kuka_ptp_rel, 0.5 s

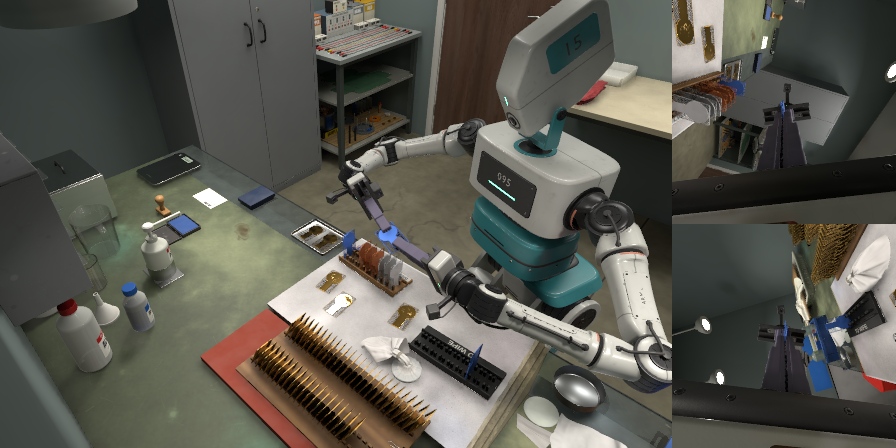R joints 50 52 -47 107 140 -45 50, 463 -34 246, 9 99 -5, -42 -1 -91, 1. L joints 56 58 -56 114 140 -34 52, 463 34 246, 19 -98 -8, 42 1 91, 1. Torso joints 251. Base. Camera 914 750 942, -30 -74 -60, -92 40 -3

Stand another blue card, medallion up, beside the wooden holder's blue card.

R: PTP_REL {A1 0.02, A2 -0.01, A3 -0.02, A4 0.03, A5 -0.05, A6 0.03, A7 0.05}
R: GRIP(0.0)
L: PTP_REL {A1 -0.75, A2 0.68, A3 1.05, A4 -0.38, A5 0.93, A6 -1.11, A7 -0.85}
L: GRIP(15.8)
